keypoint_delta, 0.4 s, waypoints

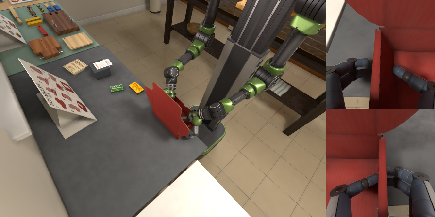R 37 846 633, -52 76 -39, -69 -10 72, 4, tips 0 -11 128, 12 12 131, -12 9 129. L 186 842 454, -48 76 -43, -60 7 80, 46, tips 0 33 130, 12 -30 131, -12 -29 130. Base. Camera 864, 7 80 59, 100 -8 0

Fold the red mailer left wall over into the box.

R500507502495496500501497493t500512492i500492496m500493496 L503499500513495476480495515t500483493i500512496m500511496 B500500500
